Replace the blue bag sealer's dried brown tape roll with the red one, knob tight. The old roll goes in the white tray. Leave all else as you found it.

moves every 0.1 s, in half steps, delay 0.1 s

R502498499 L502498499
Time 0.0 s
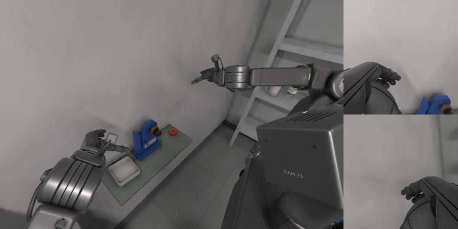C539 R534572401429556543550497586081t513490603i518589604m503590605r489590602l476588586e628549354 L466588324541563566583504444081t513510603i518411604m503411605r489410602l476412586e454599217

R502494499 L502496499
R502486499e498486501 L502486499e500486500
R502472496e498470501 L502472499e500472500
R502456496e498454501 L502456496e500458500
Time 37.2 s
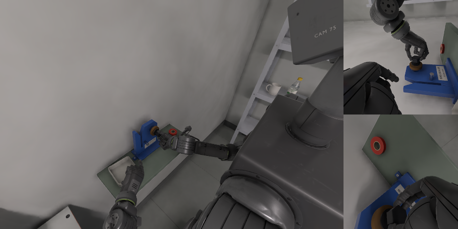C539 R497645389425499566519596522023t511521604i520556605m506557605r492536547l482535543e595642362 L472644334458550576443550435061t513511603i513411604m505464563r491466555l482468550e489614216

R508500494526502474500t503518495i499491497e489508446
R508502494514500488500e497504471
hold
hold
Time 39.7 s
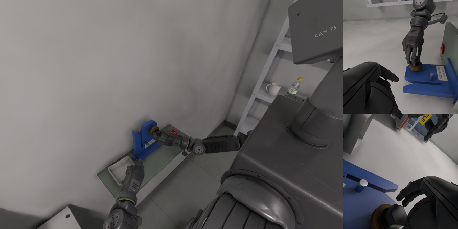C539 R497646389426501567441453435050t513508604i520571605m506571606r492534555l482533550e615633378 L472644334458550576443550435061t513511603i513411604m505464563r491466555l482468550e489614216

R502498496402500590500
R502500496402500590500
R500500497401500592500e427538400
R502500499399502590500e431534387
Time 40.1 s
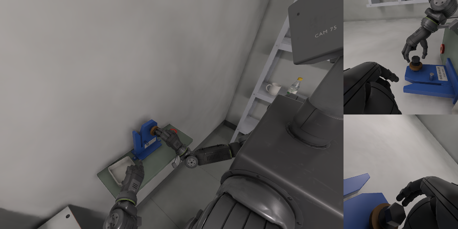C539 R497645389425501566483403481050t513508604i520571605m506571606r492534555l482533550e604639369 L473644334458550576443550435061t513511603i513411604m505464563r491466555l482468550e489614216

R502500499399502590500
R503502498401502589500e444514388
R503500498401502589500
R504502499398502588500e462500429
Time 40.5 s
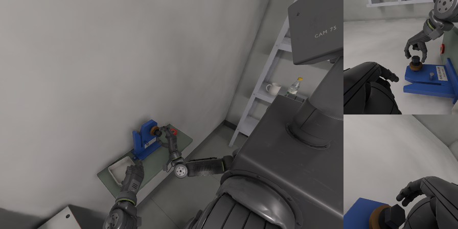C539 R497645389424500566536416541050t513508604i520571605m506571606r492534555l482533550e593644351 L472644334458550576443550435061t513511603i513411604m505464563r491466555l482468550e489614216

R503500500398502588500e473498468
R503500500398502588500t500501500i499499500m500499499e481498491
R502500499399500590500i499498500m500498499e492500499
R502500499401500589500t500503500i500497500m500497499e500500497
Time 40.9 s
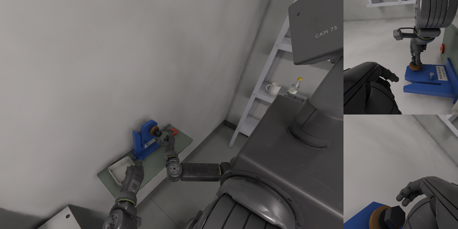C539 R497645389425500566565484574050t513508604i520571605m506571606r492534555l482533550e588644342 L472644334458550576443550435061t513511603i513411604m505464563r491466555l482468550e489614216

R502500499400500587500t500504500i500498500m500498500e509502491
R502500499403500585500t500510500i500496500m500496500r500500499l501500499e514502492
R502498499417500573500t500504500i500495500r500500501l501500500
R502498499437500556500t500508500i500490500m500491500
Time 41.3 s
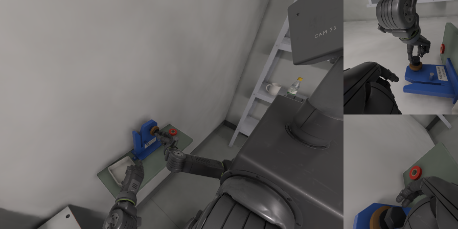C539 R497646389425500566552561559043t513512604i520568605m505568605r492534555l482533550e589644341 L472644334458550576443550435061t513511603i513411604m505464563r491466555l482468550e489614216

R502500499462500534500t500510500i500488500m500489500l500500501
Rt500510500i500488500m500489500
R503500500t500501500i500501500m500501500
Rt501507498i499500499m500500499r500500498l500500499
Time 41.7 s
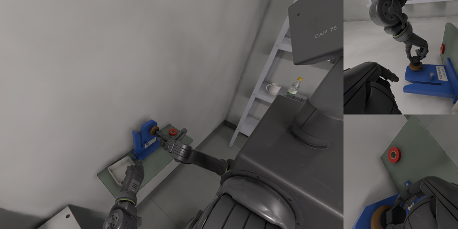C539 R497645388425500567533587537025t513519605i520557605m506558605r492534556l482533550e590644339 L472644334458550576443550435061t513511603i513411604m505464563r491466555l482468550e489614216

Rt501515495i499496498m499496497l500500498
R503500500503500498500t502517495i499493498m499494498r500500497l501500498
R503500500517500486500t502519495i499491498m499491498l501500498
R504500499534500469500m500492498r500500498l501500498e492500520
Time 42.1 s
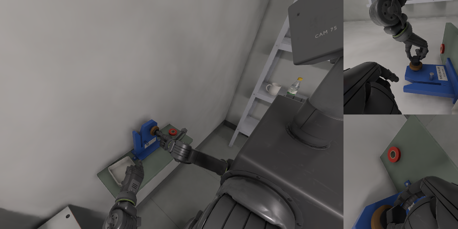C539 R497645388425500566533587537024t513521604i520557605m505558604r492534554l482533548e590644339 L472644334458550576443550435061t513511603i513411604m505464563r491466555l482468550e489614216

R506502501560500446500t501518495r500500498l500500498e487498519
R504500502579500428500r500500498l500500498e485498513
R504500502591500417500t499519494r499500498l500500498e485498506
R503500500596500413500e489498508
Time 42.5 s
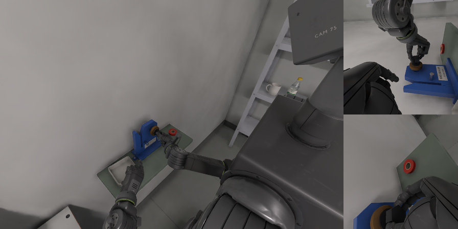C539 R497645388425500566554559561023t514520604i519556605m505556604r492534552l483533546e588644341 L472644334458550576443550435061t513511603i513411604m505464563r491466555l482468550e489614216

R504500502597500415500r500500498l500500498e497500502
R503500500597500415500e504500499
R504500499597500412500e512502496
R504502499597500412500t498519494m500495498r500501498l500501499
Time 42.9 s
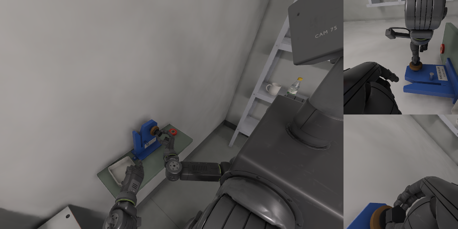C539 R497645388425500566565484574023t514520604i519556605m505556604r492534549l482533544e587644342 L472644334458550576443550435061t513511603i513411604m505464563r491466555l482468550e489614216

R506502501597500412500
R504502502597500412500
R504502502598500414500
R506502501597500415500
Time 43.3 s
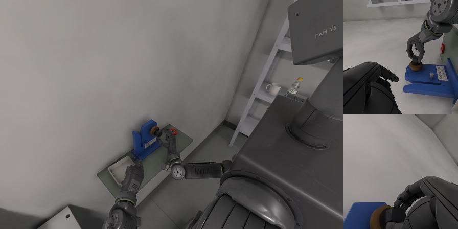C539 R497645388425501566537418543023t514521604i519557605m505557604r492534548l482534543e592644348 L472644334458550576443550435061t513511603i513411604m505464563r491466555l482468550e489614216

R507502503597500415500t497518495m500493498r499501499l500501500
R507502503597500412500
R507502503597500412500
R507500503597500412500e574470568
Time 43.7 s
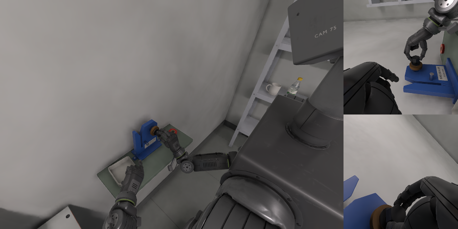C539 R497645388425500567487402486023t514522604i520557605m506558605r491535547l482535543e603642360 L472644334458550576443550435061t513511603i513411604m505464563r491466555l482468550e489614216

R505500504597498412500
R505500504597498412500
R504500502598498414500t497516495i499489497m499491497r500501500
R506498501598498414500
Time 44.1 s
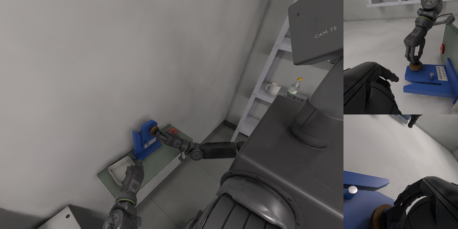C539 R497646388426501567444445438023t513522604i520558605m506558605r491535547l482535543e615637370 L472644334458550576443550435061t513511603i513411604m505464563r491466555l482468550e489614216

R506498501598498414500
R506498501597500412500
R506498501596502413500
R504498502596502413500t501517495i499491498e454514493
